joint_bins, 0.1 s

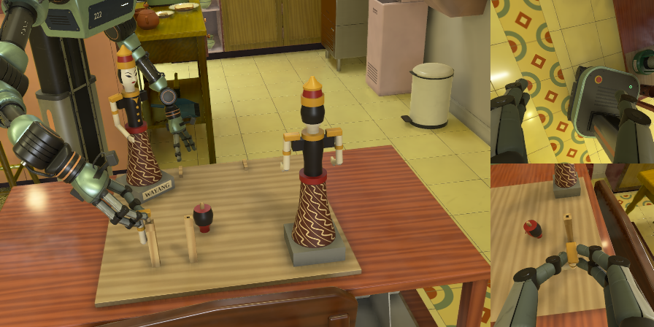R joints 19 56 52 92 -64 23, 560 -614 964, 62 30 -72, 43 -90 -1, 10, tips 0 -14 145, 12 14 146, -12 13 147. L joints -40 17 72 57 -20 62, 107 339 579, 29 -13 -95, 16 -97 19, 126, tips 0 75 145, 12 -74 147, -12 -74 147. Torso joints 785. Base. Camera 1169 -1405 1571, -37 81 -46, 92 39 -6

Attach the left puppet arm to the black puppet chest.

125 133 135 131 128 133 0 128 128 128 128 128 128 128 128 128 128 128 128 128 128 128 255 128 128 128 128 128 128 128 128 128 128 128 128 128
